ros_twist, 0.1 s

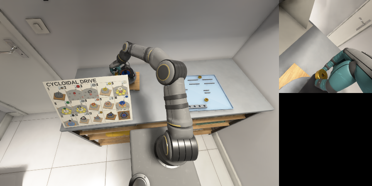R 551 256 129, -1 0 -100, 15 99 0, 10, tips 12 23 104, 13 53 105, 6 37 57. Base. Head -6 57. Camera 10 152 689, 55 -6 -83, -10 -99 0

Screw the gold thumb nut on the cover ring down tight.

twist: {linear: {x: 0.000, y: 0.000, z: 0.000}, angular: {x: 0.00, y: 0.00, z: 0.00}}
gripper: {position: 0.000}
thumb: {thumb_x: -0.047, thumb_y: -0.239, thumb_z: 0.122}
index: {index_x: -0.055, index_y: 0.234, index_z: 0.143}
middle: {middle_x: 0.000, middle_y: 0.000, middle_z: 0.000}
cmd_vel: {linear: {x: 0.000, y: 0.000}, angular: {z: 0.00}}
head: {pan: 0.00, tilt: 0.00}
